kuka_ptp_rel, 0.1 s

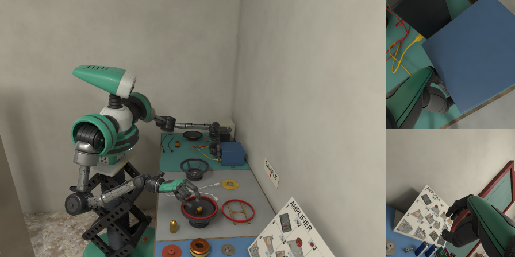R joints -3 24 10 130 4 -37 12, 532 -321 238, 76 -17 -63, 65 7 76, 29, tips 15 25 124, 23 68 125, 6 69 126, -10 40 66, -21 39 59. L joints 33 48 -21 86 45 -97 122, 520 388 48, 28 -46 -84, 26 -81 53, 6, tips 14 -36 124, 23 -57 126, 6 -57 126, -10 -43 56, -22 -42 51. Torso joints 278. Base. Camera 731 -1120 886, -23 89 -38, 97 26 2

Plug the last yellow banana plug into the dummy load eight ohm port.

R: PTP_REL {A1 0.07, A2 -0.02, A3 -0.06, A4 -0.05, A5 -0.04, A6 -0.03, A7 -0.01}
R: GRIP(29.2)
L: PTP_REL {A1 0.05, A2 -0.04, A3 -0.02, A4 -0.12, A5 -0.02, A6 0.03, A7 -0.06}
L: GRIP(0.0)
